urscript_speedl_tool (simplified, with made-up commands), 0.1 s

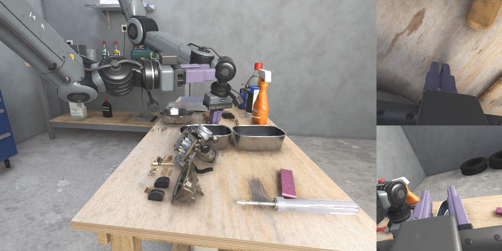R 46 40 522, 95 -3 30, 30 22 -93, 27. L 99 244 746, -10 97 21, 92 0 40, 5. Base. Camera 276, 0 32 95, 100 -1 0

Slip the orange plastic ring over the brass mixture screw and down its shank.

right: speedl(in_tool([0.000, 0.000, 0.000, 0.00, 0.00, 0.00]), a=5)
right: rq_move(182)
left: speedl(in_tool([-0.003, -0.001, 0.026, 0.00, 0.00, 0.00]), a=5)
left: rq_move(243)
set_base([0.000, 0.000, 0.00])
